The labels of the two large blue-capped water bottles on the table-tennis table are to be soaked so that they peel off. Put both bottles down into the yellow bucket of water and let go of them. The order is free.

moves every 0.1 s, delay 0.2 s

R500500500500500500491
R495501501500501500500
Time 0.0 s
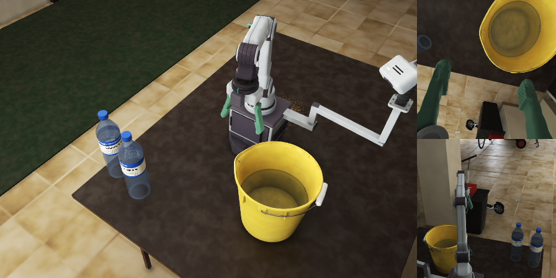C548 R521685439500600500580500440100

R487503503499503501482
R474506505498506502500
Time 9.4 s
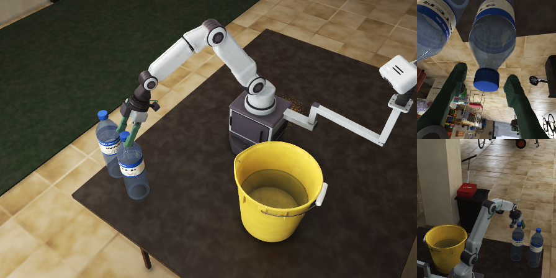C548 R427727464456587477547500412058

hold
R500500500500500500460
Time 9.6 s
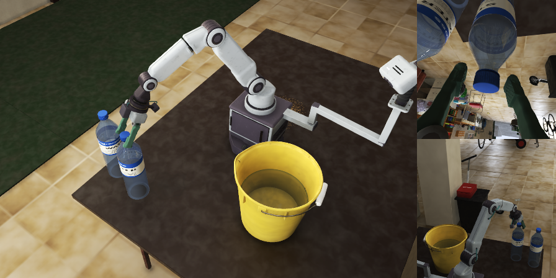C548 R427728464456587477547500412058

R500500500500500500460
R500500500500500500460
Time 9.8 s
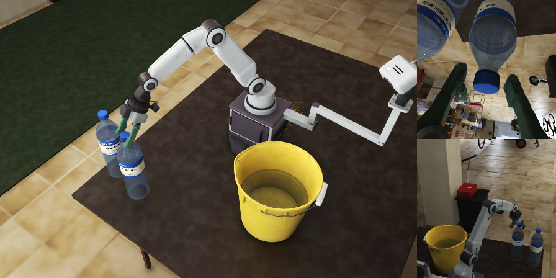C548 R427728464456587477547500412058

R500500500500500500471
hold
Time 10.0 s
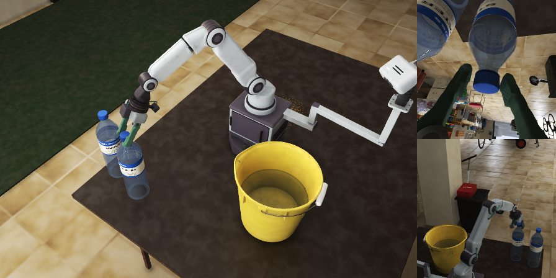C548 R427728464456587477547500412035

hold
hold
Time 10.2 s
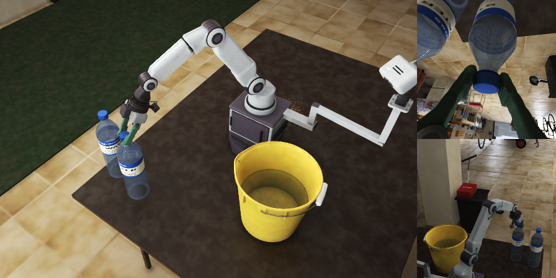C548 R427728464456587477547500412031

hold
R500496500
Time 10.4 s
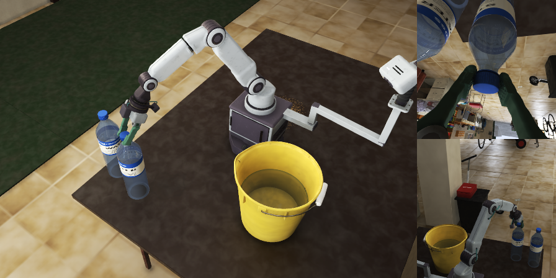C548 R427728464456587477547500412031

R500491500
R499485500
